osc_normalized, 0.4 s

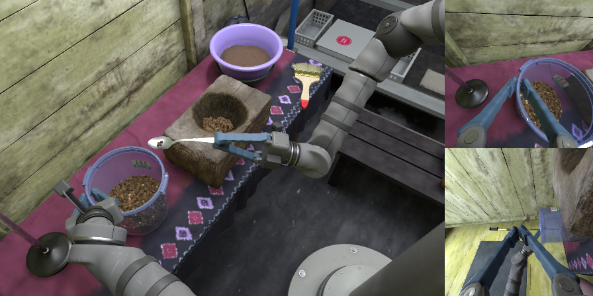R 571 39 213, 86 46 24, 21 13 -97, 0. L 763 298 159, 70 -35 -61, -45 -89 0, 9. Camera 306 434 850, 31 -49 -81, -85 -52 -2

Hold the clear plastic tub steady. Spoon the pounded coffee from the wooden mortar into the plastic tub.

[0.122, 0.321, -0.005, -0.002, 0.006, 0.138, 1.00, 0.000, 0.000, 0.000, 0.000, 0.000, 0.000, 1.00]
